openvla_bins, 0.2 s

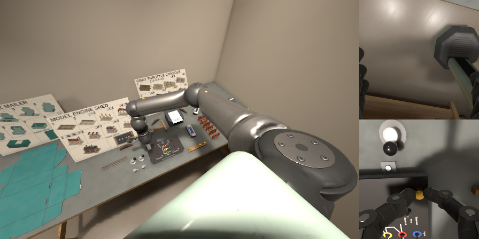R -196 166 761, 1 65 76, -46 -67 58, 8, tips 0 -13 144, 23 95 135, 0 13 146, -23 93 137. L -548 335 179, 0 66 75, 82 -43 37, 126, tips 0 76 145, 23 -74 147, 0 -74 147, -23 -74 147. Base. Head -34 49. Camera 741, 0 -66 -75

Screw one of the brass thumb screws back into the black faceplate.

128 128 128 128 76 69 21 128 126 128 128 128 128 128 129 127 128 128 128 128 128 128 128 128 128 255 128 128 128 128 128 128 128 128 128 128 128 128 128 128 128 128 128
